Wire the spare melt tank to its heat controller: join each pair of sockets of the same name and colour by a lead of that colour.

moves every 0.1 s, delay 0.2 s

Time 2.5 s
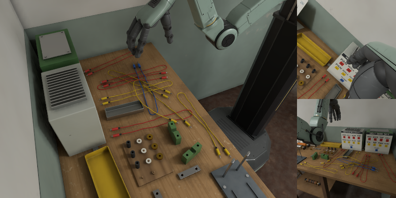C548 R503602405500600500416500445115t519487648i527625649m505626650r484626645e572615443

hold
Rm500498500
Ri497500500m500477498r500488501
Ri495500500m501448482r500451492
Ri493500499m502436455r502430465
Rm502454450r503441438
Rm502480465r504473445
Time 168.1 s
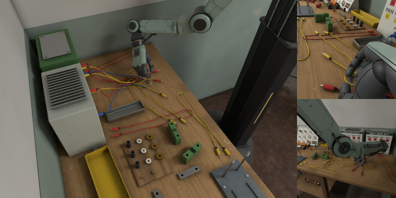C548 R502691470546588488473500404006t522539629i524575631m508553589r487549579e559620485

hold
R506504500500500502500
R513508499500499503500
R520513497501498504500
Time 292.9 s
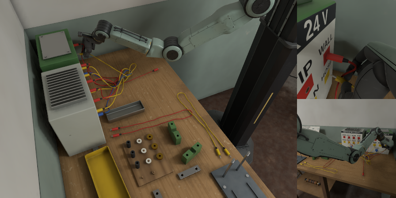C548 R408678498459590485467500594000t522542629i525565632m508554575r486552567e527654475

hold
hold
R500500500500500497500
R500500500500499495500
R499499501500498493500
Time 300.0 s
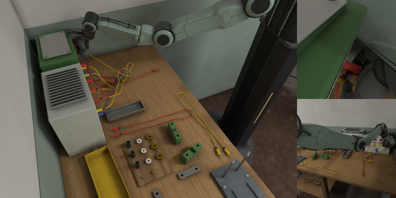C548 R402678496479595477459513590000t519542629i525565632m508554576r486552568e516635477

R514478505t502504499i499501498m500499509r500497511
R522471505t500500499i498504498m500500508r500498509
R528473503t499493502i498510502m500500507r500499506
R530479499t500492501m500499504
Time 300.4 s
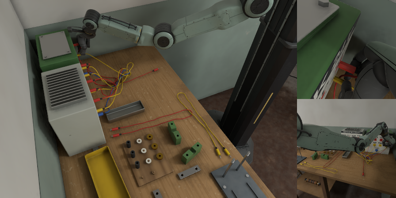C548 R405674497479595477459513591000t523546627i526565629m508553583r486550574e517638478

R532482491500500500500m500500502r500500501
R534483483500501501500i500502500
R534487471500502503500
R531494459499502504500
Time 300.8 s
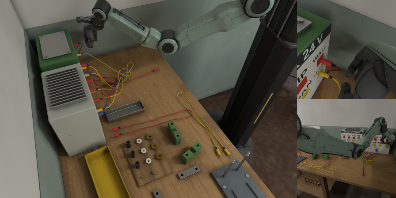C548 R418664496478595477459512591006t522539629i524574631m508552590r486549580e523647477

R527500452499502505500
R524501451499503505500
R524501450499503505500
R525500451499502506500
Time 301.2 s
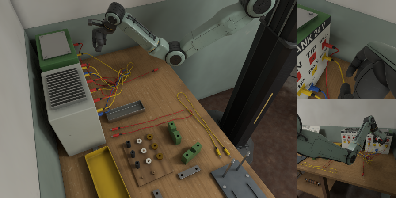C548 R431660480470593478462509592007t522538629i524575631m508553590r486549580e532659468

R525501451499502506500
R524501450500503505500
R524501450500503505500
R525501450499503506500
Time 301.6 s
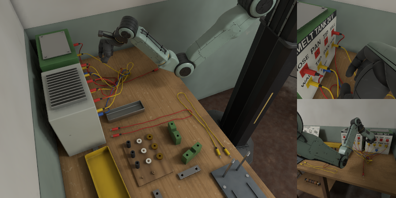C548 R442660458460589478465507593007t522538629i524575631m508553590r486549580e541667456

R525501451499503506500
R524501451499503506500
R523500451499502506500
R524501451499502505500
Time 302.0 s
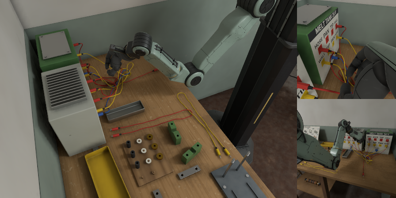C548 R452660436451585480469504595007t522538629i524575631m508553590r486549580e550672445

R524501451499503505500
R523501451499503506500
R523501452499502506500
R523503452500503505500
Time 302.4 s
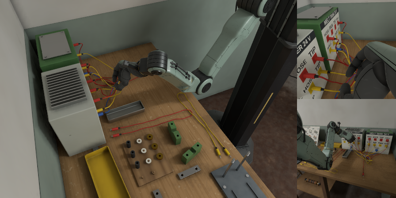C548 R463660414442580482473503596007t522538629i524575631m508553590r486549580e559673434

R520513455500504503500
R516525460500503501500
R509538470501503498500
R502546481501504495500
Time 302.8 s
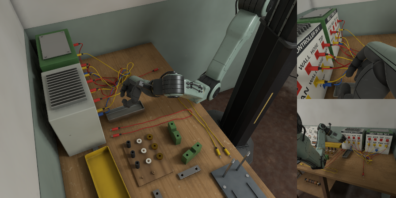C548 R472662394435575485478501598007t522538629i524575631m508553590r486549580e566672424

R499546488500504494500
R499540491500503494500
R499529493501502496500
R499518496500501497500
